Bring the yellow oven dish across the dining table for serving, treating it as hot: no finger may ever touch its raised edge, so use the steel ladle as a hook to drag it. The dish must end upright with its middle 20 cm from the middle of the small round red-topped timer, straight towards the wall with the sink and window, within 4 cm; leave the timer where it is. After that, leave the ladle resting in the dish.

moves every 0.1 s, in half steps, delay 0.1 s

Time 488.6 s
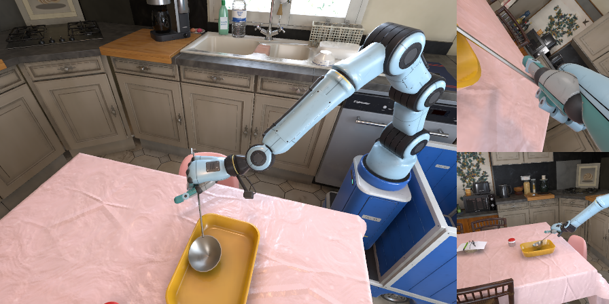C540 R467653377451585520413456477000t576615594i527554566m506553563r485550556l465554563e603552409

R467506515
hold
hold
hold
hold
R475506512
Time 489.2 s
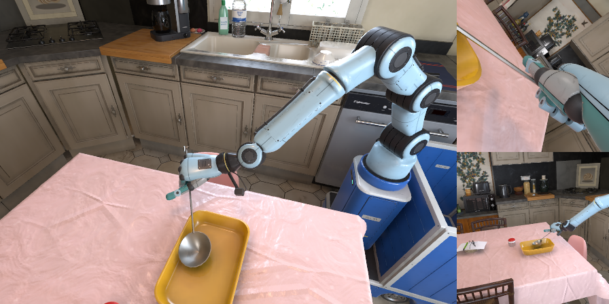C540 R461653380450584520414454477000t576615594i527554566m506553563r485550556l465554563e599555410

R452506521506504504500
R429506533507504506500
R422506536
R416506538507502506500
R416504538505502507500
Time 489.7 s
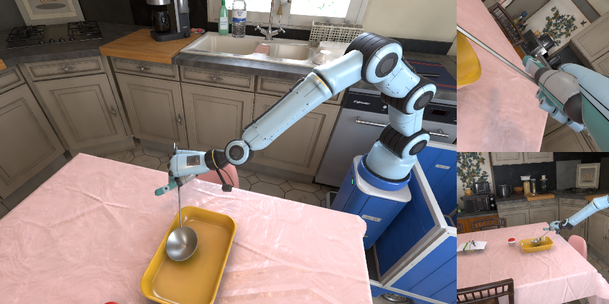C540 R451653384449584520415453477000t576615594i527554566m506553563r485550556l465554563e593559411

R414506539506502509500
R416506538
R420506536
R424504535505504507500
R433506531
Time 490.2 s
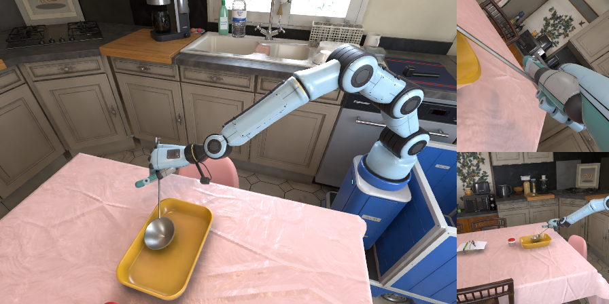C540 R434653391447582519416451476000t576615594i527554566m506553563r485550556l465554563e583567415

R444504527506502509500
R462506518507502506500
R478506511
R500504504
R520506496505504502500
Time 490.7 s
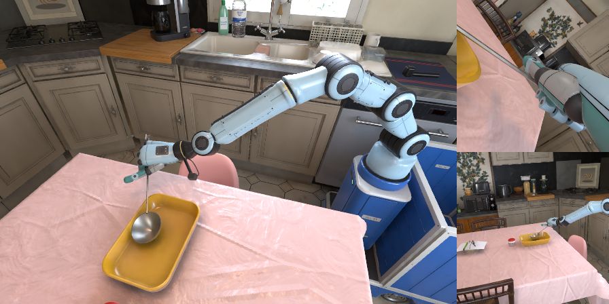C540 R425653395445581518417449476000t576615594i527554566m506553563r485550556l465554563e577574417

R544506487504504500500
R563508479504504499500
R566510476497504499500
R557510475492504497500
R537516481483502496500l500500499
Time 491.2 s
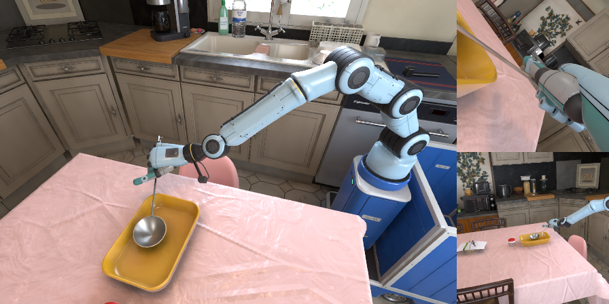C540 R434654392446582518416449479000t575615594i527555566m506553563r485550555l465553562e582569416

R520518485477500496500
R507518491473500496500
R501518493473500496500t498501499
R501514493475500497500t497501499
R502512495480500497500t496502499m500501499
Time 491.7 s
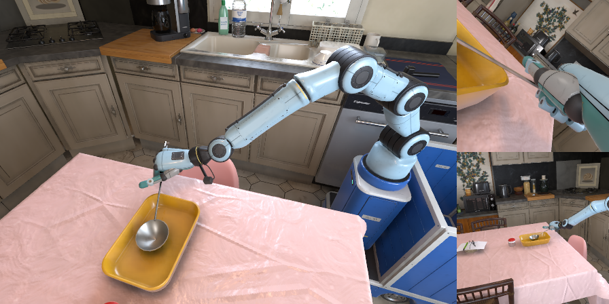C540 R438658388448585504415449488000t575615595i527555567m506553563r485550555l465553561e584569416

R502508495487500499500t494503499i500500501m500500502r500500504l500500501
Rt493503499
R500500500i500500502m500500502
Rt496501499i500501499m500501498r500501496l500500499
hold
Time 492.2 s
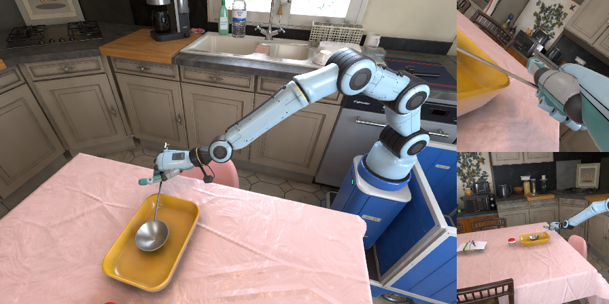C540 R438659387449586497415449491000t567618593i527554568m506553565r485550559l465553562e585570417

hold
R500500500i500499502m500499504r500498503l500499503
Rt505498501i499501525m500500530r501497529l500500522
Rt509497502i500524551m500523558r501516557l499514538
Rt511495502i501538550m500545559r499543559l497527538
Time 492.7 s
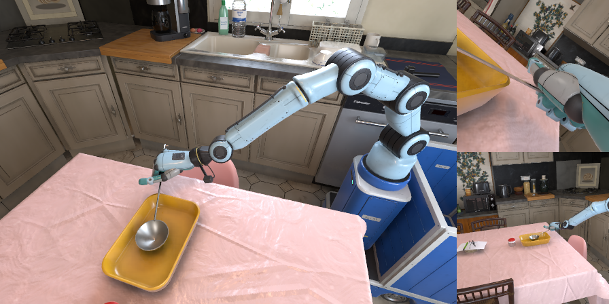C540 R438659388449586497415449491000t568618593i526552583m506549583r486544573l466550576e584570417

Rt507497501m500542535r498542538l497524522
Rm500522510r498529514
Ri500510502m500512502r499512504l499508503
hold
R492498501
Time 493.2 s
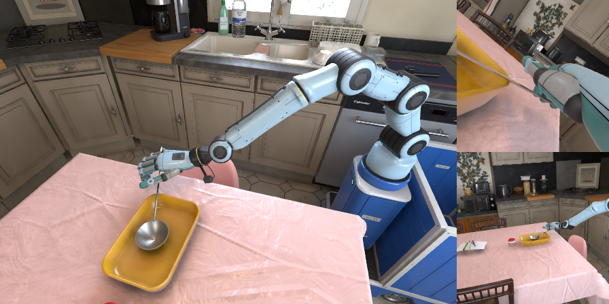C540 R438659388449586497415449492000t577614595i527593624m506597631r484592625l462580608e584570417

R478496500
R467490503
R465482503
R470466506
R479448506
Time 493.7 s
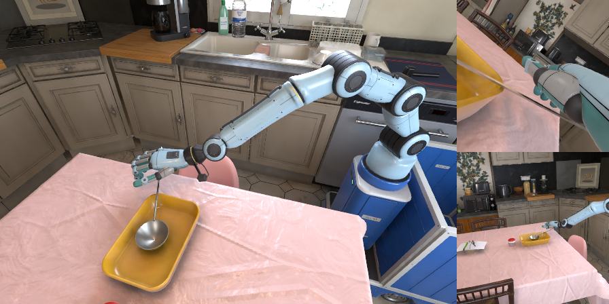C540 R433658388449586497415449491000t577614595i527596625m506600632r484593625l462582608e582572417

R486426508
R493410509
R501400513
R512394513
R520394511
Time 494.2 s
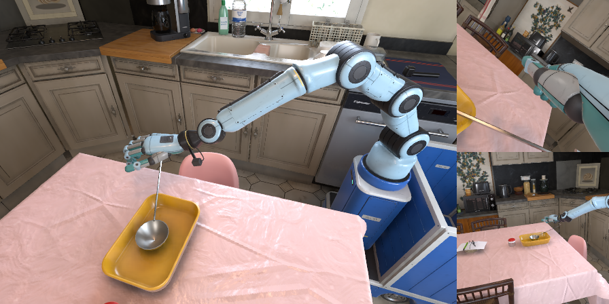C540 R431641390449586497415449492000t577614595i527596625m506600632r484593625l462582608e583566418

R523398510
R523406510
R523416510
R518436508
R512460504
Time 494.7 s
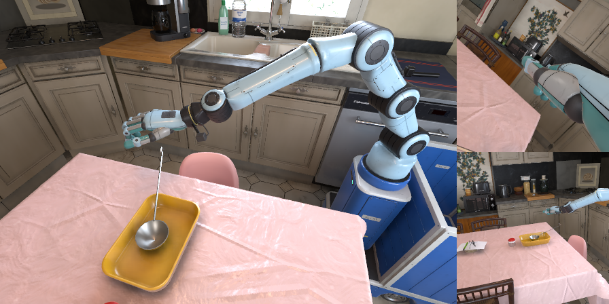C540 R436621392448586497415448492000t577614595i527596625m506600632r484593625l462582608e591554421

R505486502
hold
hold
hold
hold
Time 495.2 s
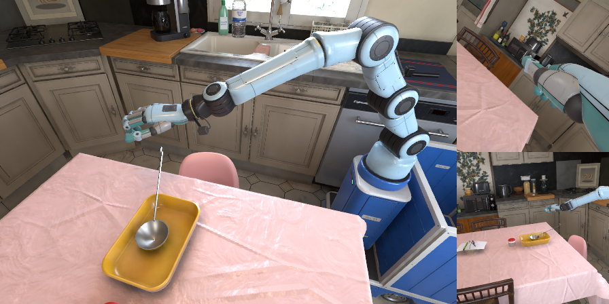C540 R437618392449586497415449492000t577614595i527596625m506600632r484593625l462582608e593551421

hold
hold
hold
hold
hold
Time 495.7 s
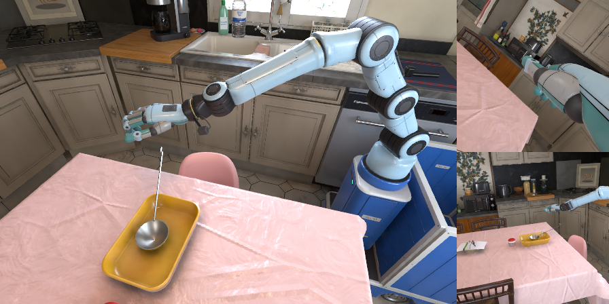C540 R437618392449586497415449492000t577614595i527596625m506600632r484593625l462582608e593551421

done
